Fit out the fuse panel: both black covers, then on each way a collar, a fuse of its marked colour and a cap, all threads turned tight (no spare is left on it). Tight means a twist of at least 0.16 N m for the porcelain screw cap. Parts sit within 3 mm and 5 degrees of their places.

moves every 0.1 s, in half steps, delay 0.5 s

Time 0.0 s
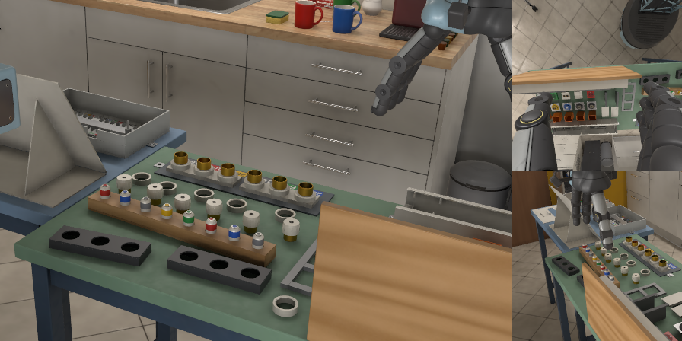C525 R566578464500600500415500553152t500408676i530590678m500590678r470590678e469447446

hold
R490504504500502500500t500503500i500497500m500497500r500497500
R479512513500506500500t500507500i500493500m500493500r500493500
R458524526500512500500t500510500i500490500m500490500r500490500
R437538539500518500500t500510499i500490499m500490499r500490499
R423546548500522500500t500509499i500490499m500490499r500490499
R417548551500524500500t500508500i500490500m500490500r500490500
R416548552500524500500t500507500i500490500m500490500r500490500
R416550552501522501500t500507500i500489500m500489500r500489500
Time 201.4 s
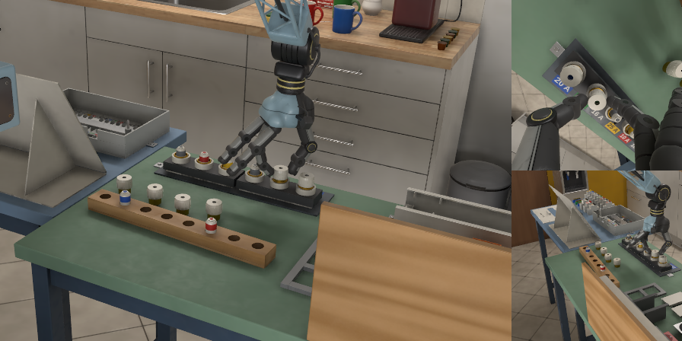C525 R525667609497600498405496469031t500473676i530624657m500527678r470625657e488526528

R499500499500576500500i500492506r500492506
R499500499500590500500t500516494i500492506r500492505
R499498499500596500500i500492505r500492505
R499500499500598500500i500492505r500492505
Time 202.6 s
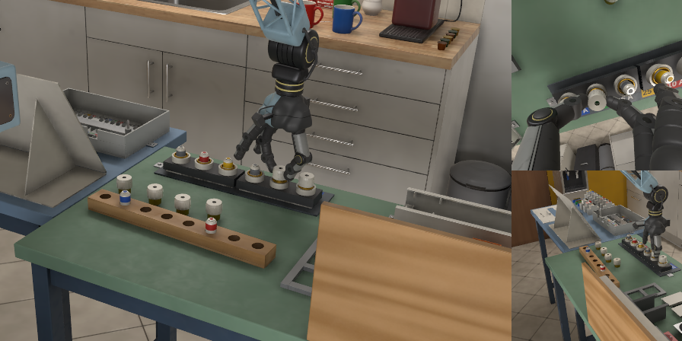C525 R525668609498600503446497584027t500474675i530602673m500525678r470600674e479518537

R499498501500600500500
R499498501500600500500
R499498501500600500500
R499498501500598500500
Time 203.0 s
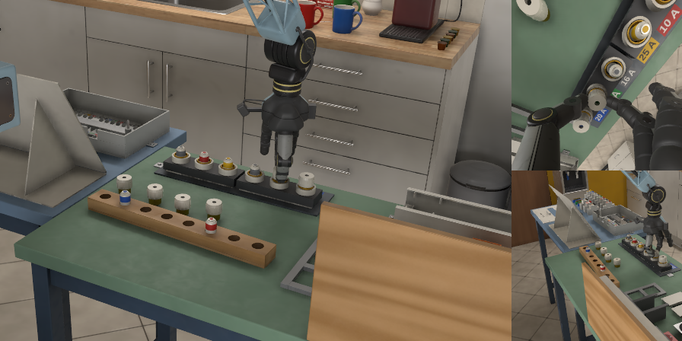C525 R524668609501600503517496599027t500474675i530596675m500525678r470597676e472516544

R500498503500598500500
R501498501500596500500
R501498501500596500500
R501498501500596500500
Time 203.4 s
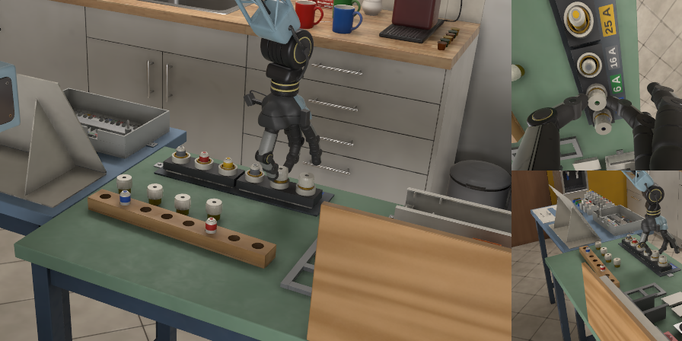C525 R524668609503600502584497554027t500474675i530595676m500525678r470595676e464516551

R501498501500596500500
R501498501500582500500
R501498501500558500500
R500498500500542500500
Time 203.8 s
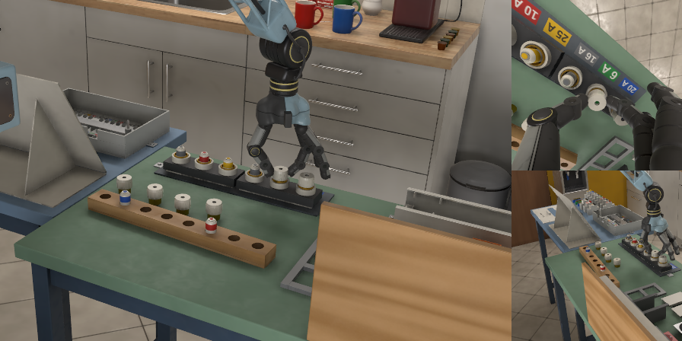C525 R524668609503600500600497495027t500474675i530595676m500525678r470595676e457519557

R501498499500538500500
R501498499500538500500
R501498499500538500500
R501498499500532500500
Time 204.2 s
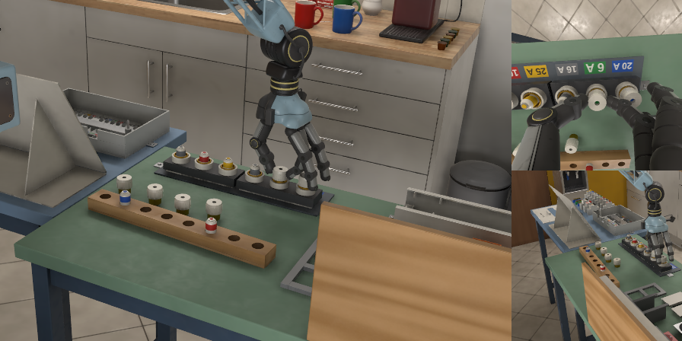C525 R524668609502600498578497437027t500474675i530595676m500525678r470595676e451522561

R499498499500522500500
R499498499500514500500
R497498497500514500500
R497498497500514500500
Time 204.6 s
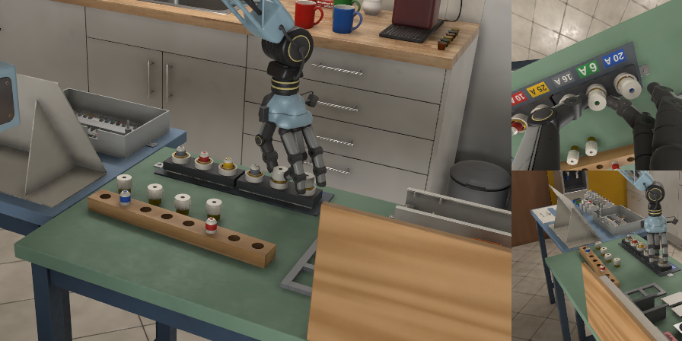C525 R524668609502600497558497418027t500474675i530595676m500525678r470595676e450524562

R497498497500512500500
R499498499500512500500
R499498499500514500500
R499498499500514500500
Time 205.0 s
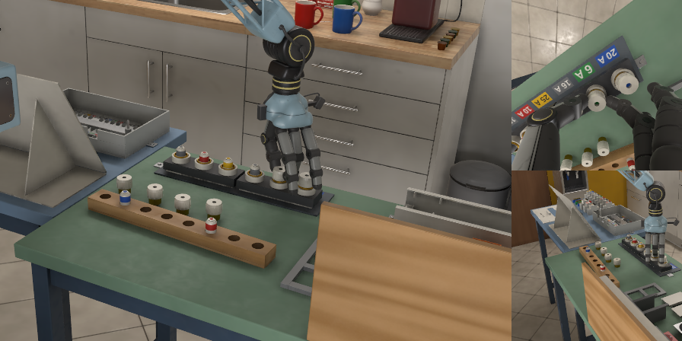C525 R525668609502600497545497411027t500474675i530595676m500524678r470595676e449524563

R499498499500514500500
R500498500500514500500
R500500500500500500500
hold
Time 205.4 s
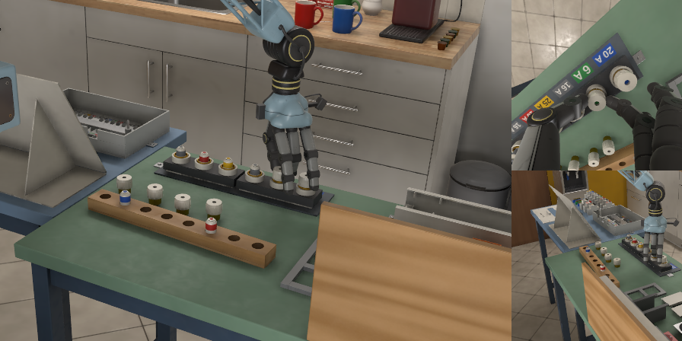C525 R525668609501600497537497407027t500474675i530595676m500524678r470595676e448525563

hold
hold
hold
Rt500514495m500477491
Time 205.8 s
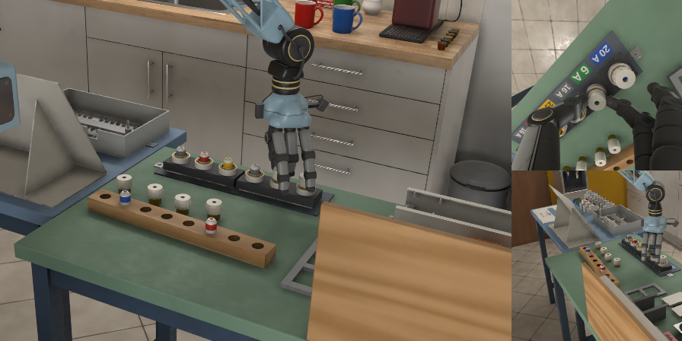C525 R525668609501600497530497405027t500474675i530595676m500524678r470595676e448525563

R500496500t500506498m500490497
R500484500t500499500m500500501
R497468497500498500500m500501500
R483458486500480500500t500499500
R464462474499458499500t500498500i500505497m500502499r500505498
R451478464499440499500t500494500i500516492m500506500r500515492
R443492458497428500500t500492500i500517491m500507500r500517491
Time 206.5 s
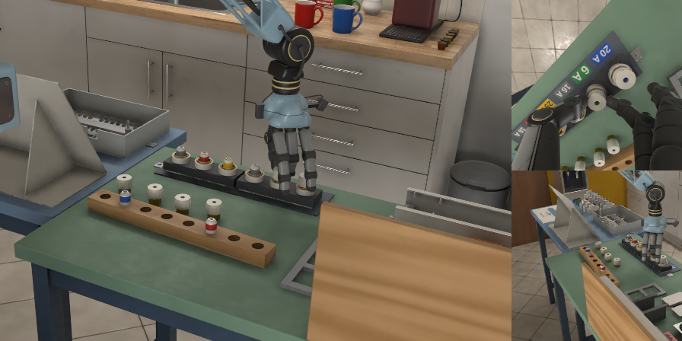C525 R525668609501600497532497405028t500474675i530595676m500525678r470595676e448524563

R440500453496424499500i500519488m500506500r500516490
R440500453497424497500i500514490r500514490
R438498454497424497500i500511491r500512491
R440498453499424499500r500509493
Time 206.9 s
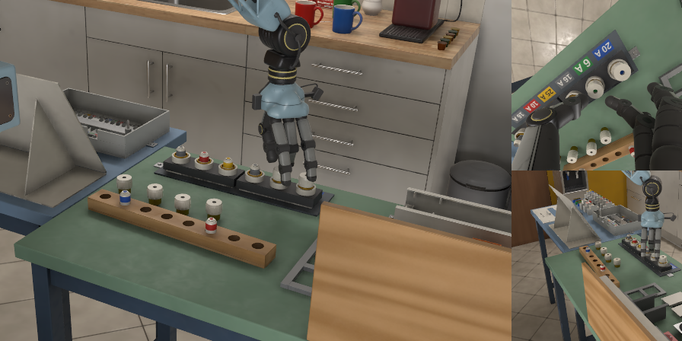C525 R518660605503600498556496417032t500472675i530601673m500527678r470600673e445511562

R439500454497424500500i500503497
R441502454497424500500i500502498
R446510458499430499500
R451518461499438499500r500501499
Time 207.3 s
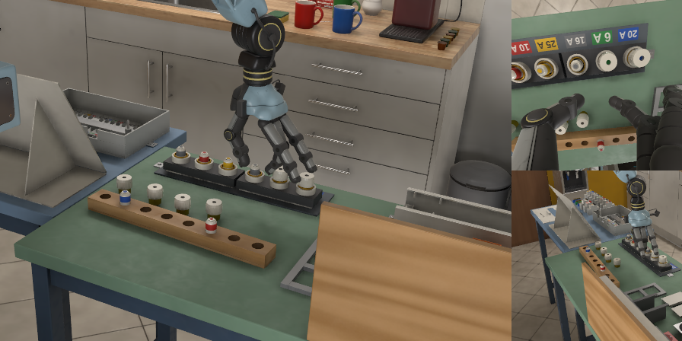C525 R506660595506600498591494460044t500465675i530621660m500533678r470620661e444498557

R464524471500456500500
R479522485500474500500
R490518493499488501500r500502498
R496510496499494501500
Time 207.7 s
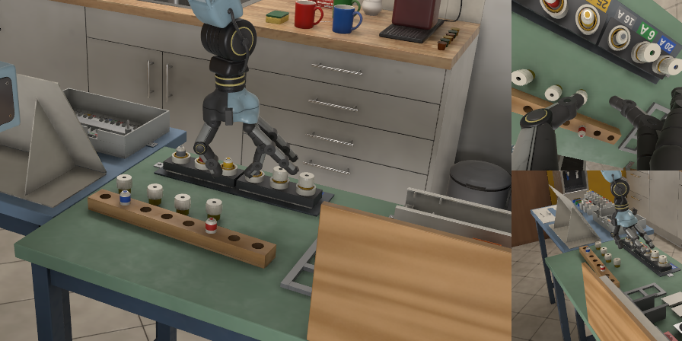C525 R495660587507600501599493508044t500465675i530624657m500533678r470624658e447488551

R499504499
hold
hold
hold
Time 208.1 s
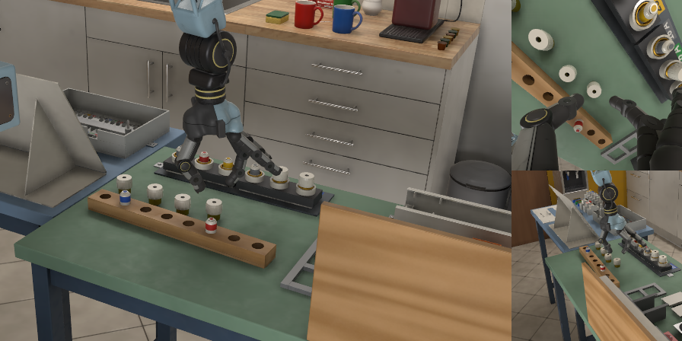C525 R488665582508600503593492536044t500465675i530624657m500533678r470623659e450489549

Rr500503497
hold
hold
R501512499
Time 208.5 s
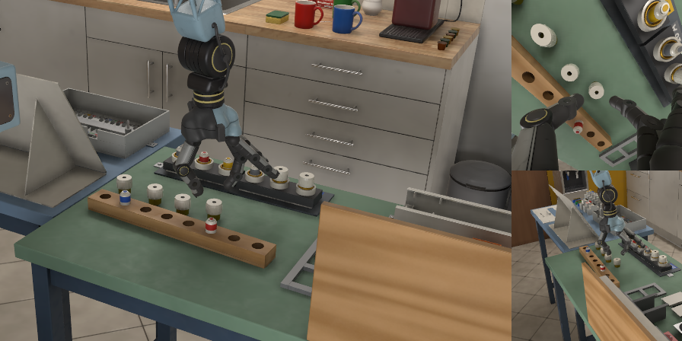C525 R488666582507600503592492537044t500465675i530624657m500533678r470623659e451489549

R503524500
R503530500
R503528500
R501524499
R500522500
R501520501
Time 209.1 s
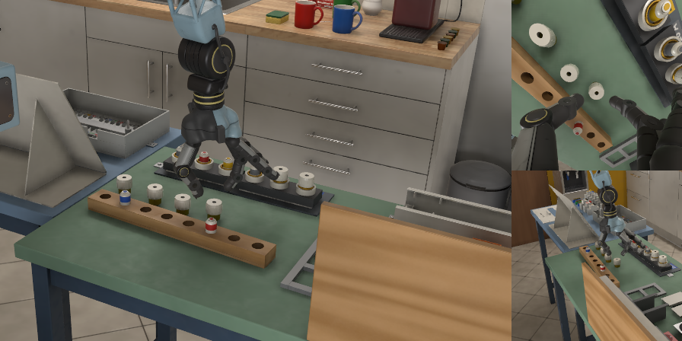C525 R488668581507600503593493537044t500465675i530624657m500533678r470622659e452491550

R500518500t500501500m500499500r500502498
R499512499t500504500m500495500
R500504500t500508500m500492500
R500498500501502499500t500510500m500489500
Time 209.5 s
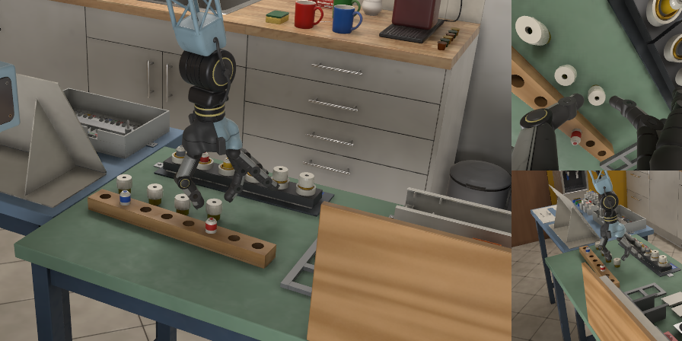C525 R488673582507600503593493537044t500465675i530624657m500533678r470622659e453496551

Rt500501500m500498499
R500500500500500500500t500504499i500497503m500493498r500501499
Rt500508497i500493506m500486495r500497502
R500496500t500511497i500493506m500483495r500494505
